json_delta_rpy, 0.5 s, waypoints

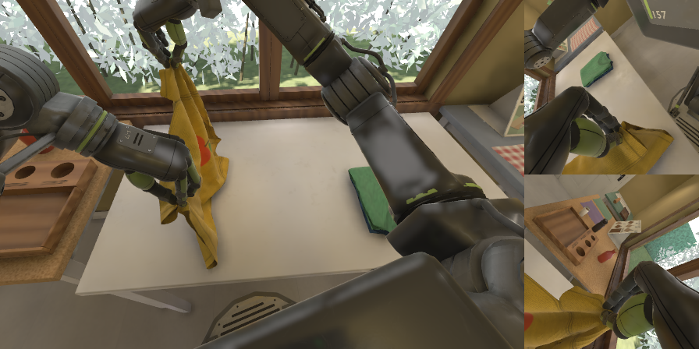R 586 8 346, 29 13 -95, 17 97 19, 0, tips 14 33 124, 17 47 124, 4 46 124, -13 47 122, -27 49 109. L 313 43 245, 0 -1 -100, 26 96 -1, 0, tips 15 -37 125, 21 -52 126, 5 -52 126, -12 -48 122, -28 -49 109. Base. Head -20 52. Camera 94 -25 546, 58 -21 -79, -34 -94 0

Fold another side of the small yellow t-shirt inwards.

{"right": {"position": {"x": 11.9, "y": 1.4, "z": 55.1}, "rotation": {"roll": 2.9, "pitch": -4.1, "yaw": -2.2}, "thumb": {"thumb_x": 3.0, "thumb_y": 17.2, "thumb_z": -5.4}, "index": {"index_x": 1.7, "index_y": -10.2, "index_z": -4.5}, "middle": {"middle_x": 0.4, "middle_y": -3.5, "middle_z": -1.9}, "ring": {"ring_x": 0.0, "ring_y": 0.4, "ring_z": 0.0}, "little": {"little_x": -0.4, "little_y": 0.8, "little_z": 0.0}}, "left": {"position": {"x": 5.6, "y": 15.9, "z": 46.4}, "thumb": {"thumb_x": 4.9, "thumb_y": -37.4, "thumb_z": -19.6}, "index": {"index_x": -2.2, "index_y": 21.5, "index_z": -10.4}, "middle": {"middle_x": 0.0, "middle_y": 10.5, "middle_z": -5.4}, "ring": {"ring_x": 0.0, "ring_y": 0.2, "ring_z": -0.1}, "little": {"little_x": 0.1, "little_y": 0.0, "little_z": 0.0}}, "base": {"forward": 0.1, "left": 0.1, "turn_left": 0.0}}
